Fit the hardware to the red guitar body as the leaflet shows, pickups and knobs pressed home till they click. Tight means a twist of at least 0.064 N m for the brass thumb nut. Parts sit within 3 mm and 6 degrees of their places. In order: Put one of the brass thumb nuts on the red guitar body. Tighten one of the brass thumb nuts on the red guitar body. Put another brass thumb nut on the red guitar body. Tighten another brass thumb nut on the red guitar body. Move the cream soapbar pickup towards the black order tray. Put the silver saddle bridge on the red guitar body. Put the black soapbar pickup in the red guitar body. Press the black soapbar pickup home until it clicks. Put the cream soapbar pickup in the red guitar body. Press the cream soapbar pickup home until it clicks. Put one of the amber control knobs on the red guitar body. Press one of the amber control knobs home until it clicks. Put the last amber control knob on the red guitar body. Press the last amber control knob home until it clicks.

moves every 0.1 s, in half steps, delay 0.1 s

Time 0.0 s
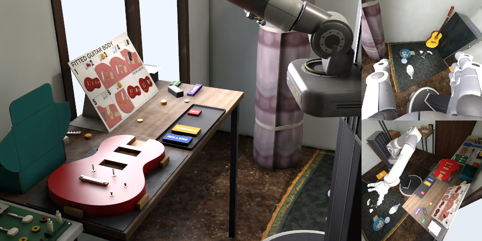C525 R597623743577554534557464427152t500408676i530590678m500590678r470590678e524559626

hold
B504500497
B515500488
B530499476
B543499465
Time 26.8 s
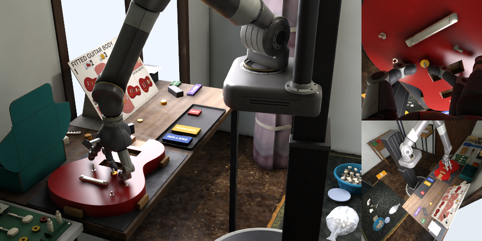C525 R448693568500600500442500582024t500476658i530624657m500523660r470624657e499540569

R447500470e492530473
R467500457e501520472
R509504466t500503499e513504478
R545500496e519484496
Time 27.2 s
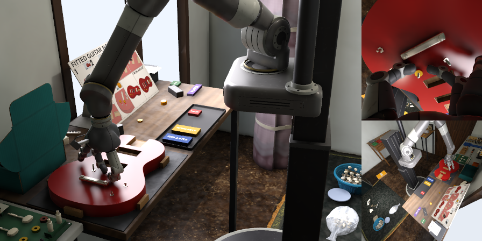C525 R440693564501600500442501582023t500475658i530624657m500521660r470624657e498544566

R554498529e513472518
R530500543t500499500m500498499e498480527
R492502536t500499500m500496498
R456500505
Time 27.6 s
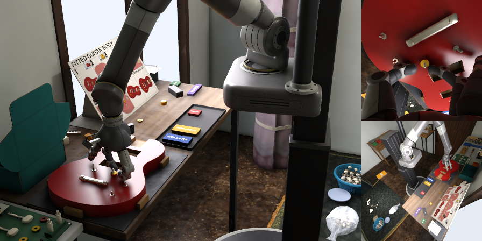C525 R448693568500600500442500582023t500476658i530624657m500523661r470624657e500540568

R445500471
R467500457t500503499
R509504466
R545500496t500502500
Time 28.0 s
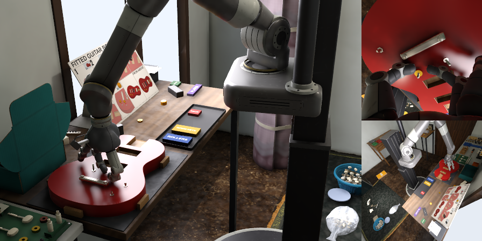C525 R440693564501600500442501582024t500475658i530624657m500522660r470624657e498544566

R554498529
R528500544m500498500
R491502537m500496499
R457500503
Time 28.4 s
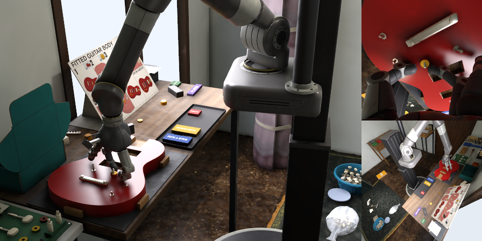C525 R448693568500600500442500582023t500476658i530624657m500523660r470624657e500540568

R447500470
R467500460
R509502466
R545498496
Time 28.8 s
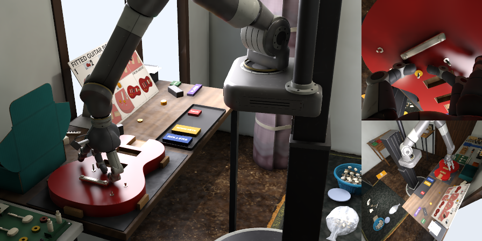C525 R440693564501600500442501581023t500475658i530624657m500521660r470624657e498544566

R554498529
R529502546m500497499
R491502537m500496499
R457500503
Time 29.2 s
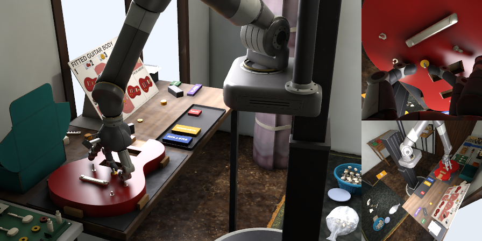C525 R448693568500600500442500582023t500476658i530624657m500523660r470624657e500540568

R447500473
R468502474
R506506491
R521502502
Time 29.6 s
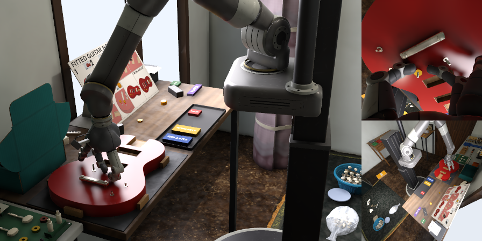C525 R440694565501600500442501581023t500475658i530624657m500521660r470624657e497544567

R516498505
R507500502
R504500502
hold
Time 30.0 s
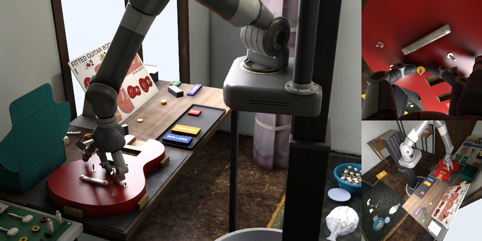C525 R444694566500600500442501582022t500476658i530624657m500521660r470624657e498543567

hold
hold
R493498480
R490496467501500502500
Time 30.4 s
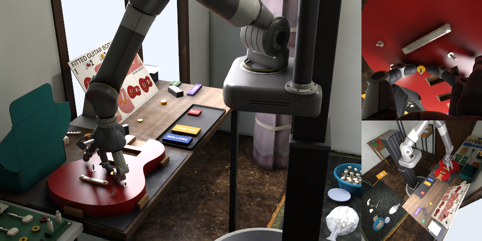C525 R444694566500600500442501582022t500476658i530624657m500521660r470624657e498542567

R518498491
R544500529
R533500550
R497500542
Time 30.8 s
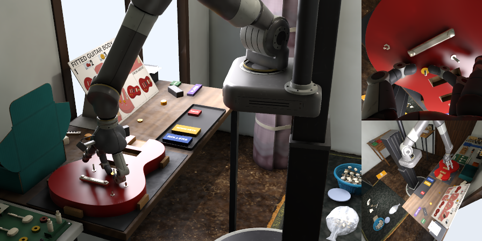C525 R446693565499600500442499581026t500476658i530624657m500525661r470624657e501541566

R455502504
R444502469
R465500454501500502500
R511504462t500503499
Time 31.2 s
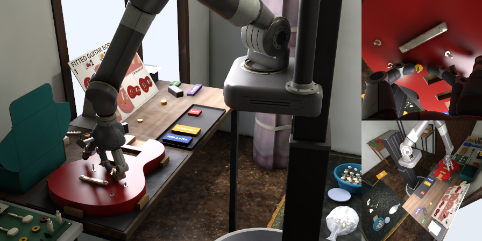C525 R441693566500600500442500581025t500474659i530624657m500521660r470624657e498543567

R547500492
R556498531
R532502556m500499499
R513504573
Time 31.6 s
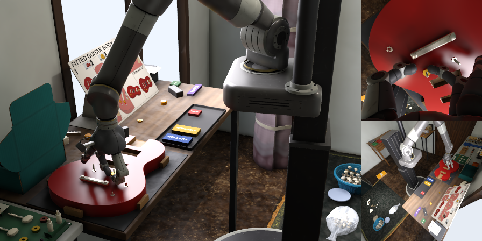C525 R444693561498600499440499580023t500476658i530624657m500523662r470624657e501541566

R490502550m500502499
R476498521
R478496474
R509504456m500501501
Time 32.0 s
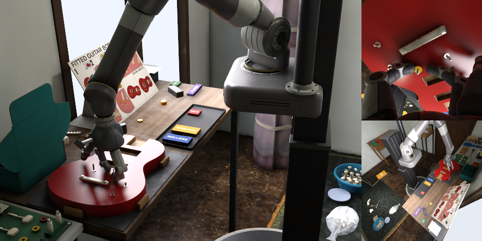C525 R442693567500600500441500581026t500472659i530624657m500521659r470624657e498543568

R546504478
R557496529
R531498557
R492504549m500494498
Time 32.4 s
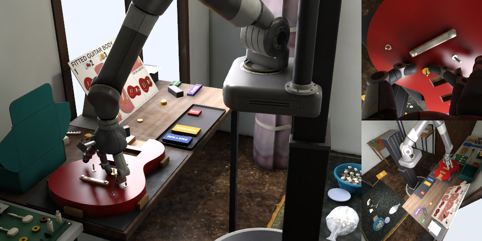C525 R446693564499600501442499581027t500476658i530624657m500527662r470624657e501541566

R452502509
R442500476m500499499
R462500473
R506508488
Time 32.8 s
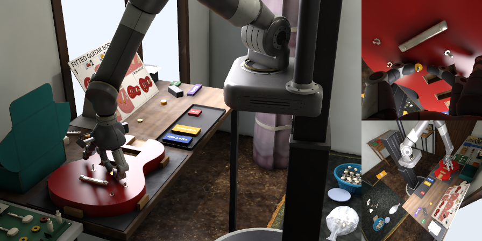C525 R441693567500600500441500581025t500473659i530624657m500521660r470624657e498543568

R524502499
R518498504
R506500505
R502500503
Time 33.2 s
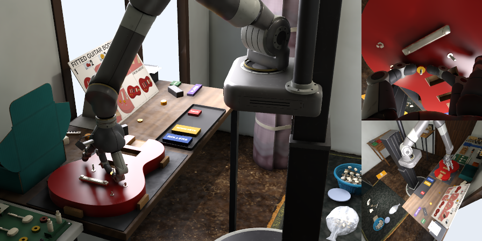C525 R443694566500600500442500581022t500476658i530624657m500521660r470624657e499543567

hold
hold
hold
R500488500t500495500m500505500
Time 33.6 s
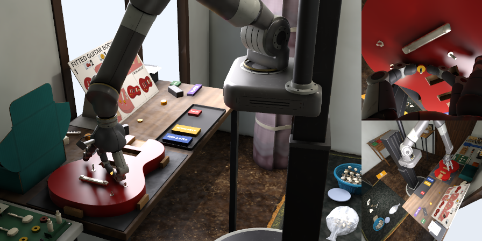C525 R444694566500600500442500581022t500476658i530624657m500521660r470624657e499542567

R501472502
R501458502t500496500
R502450503
R504450519498504507500
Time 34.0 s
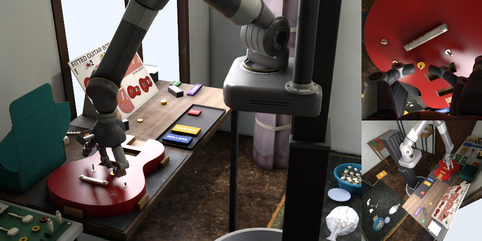C525 R444688566500600500442500581030t500472658i530624657m500526660r470624657e502539568

R507456540496510515500
R509474558495516524500
R511492567495520526500
R510500560496516521500e503474550
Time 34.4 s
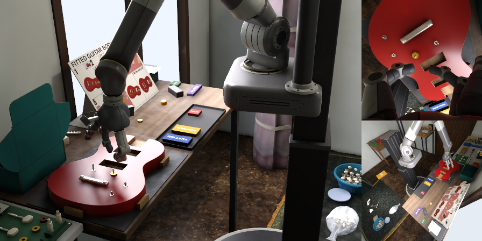C525 R445679574489599498448496585031t500472658i530624657m500526660r470624657e508529575

R509502548496512515500
R509504541497510512500
R507502540497510512500
R507502542498512511500
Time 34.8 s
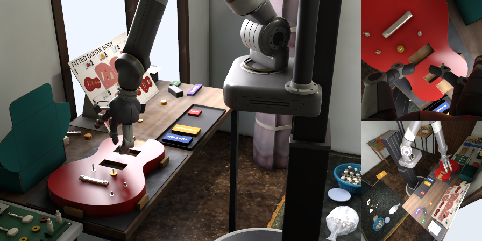C525 R447680585475597497458492590031t500472658i530624657m500526660r470624657e507524588

R507502542497512510500
R507504542497510510500e487498582
R505504546497510510500e491502574
R507504550496512511500e493502568
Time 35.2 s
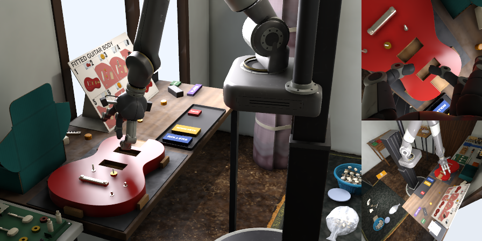C525 R448680595467594498467490594031t500472658i530624657m500526660r470624657e505522605

R510506570496518511500e496504571
R511508592496524511500e496506578
R514510605496526508500e501508582
R512508606496526505500e507508575
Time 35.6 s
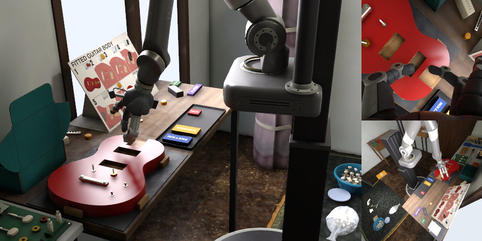C525 R450681610460591501481491598031t500472658i530624657m500526660r470624657e503523620

R511508604497526500500
R510508606498526497500
R510508606497526492500
R510508606493526488500
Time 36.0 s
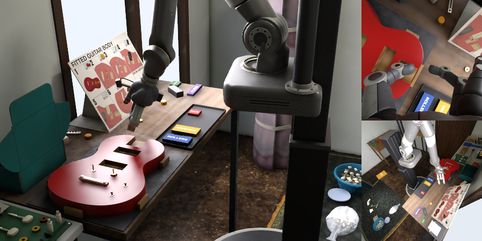C525 R452683634459591507501493600031t500472658i530624657m500526660r470624657e506525635

R507508605492526483500
R506508601492526479500
R505508594489524476500
R504508585488522474500
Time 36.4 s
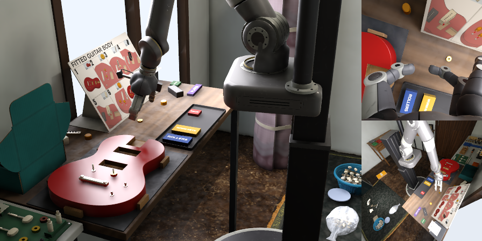C525 R455685657472596508520498598031t500472658i530624657m500526660r470624657e507527642

R502508579490520473500
R502512569492518473500
R503522553493514478500
R502530539495510484500
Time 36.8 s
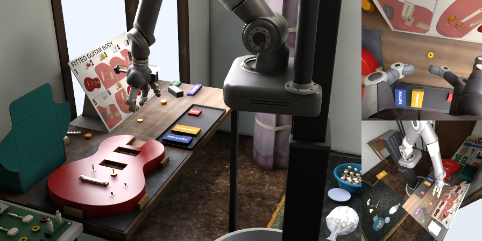C525 R456688675492600502535501594031t500472658i530624657m500526660r470624657e499533642

R501532522498506491500
R500528503
R500520497
R500512500
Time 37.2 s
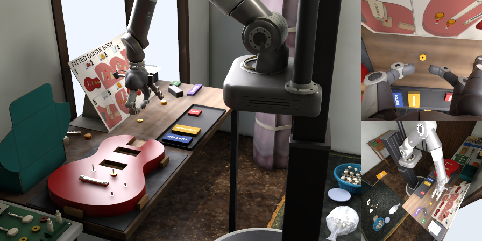C525 R456694680500600499540501592031t500472658i530624657m500526660r470624657e493541644

hold
R500502500
hold
hold
